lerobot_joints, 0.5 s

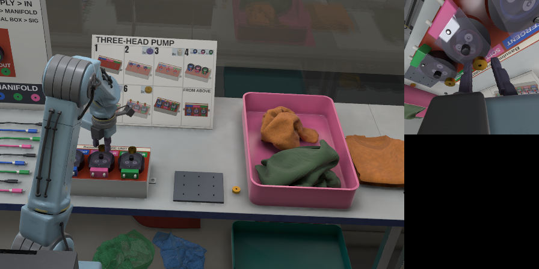R joints 26 20 17 116 -23 53 -167, 478 -86 121, 0 -1 -100, 51 86 0, 32. Torso joints 471. Camera -809 -322 1177, 79 -3 -61, 1 -100 5
{"j1.pos": 25.6, "j2.pos": 19.7, "j3.pos": 17.4, "j4.pos": 115.5, "j5.pos": -22.7, "j6.pos": 53.5, "j7.pos": -166.8, "grip.pos": 45, "t1.pos": 470.6}

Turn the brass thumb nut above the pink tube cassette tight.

{"j1.pos": 26.0, "j2.pos": 20.1, "j3.pos": 18.3, "j4.pos": 115.4, "j5.pos": -22.8, "j6.pos": 53.2, "j7.pos": -169.9, "grip.pos": 0, "t1.pos": 470.6}
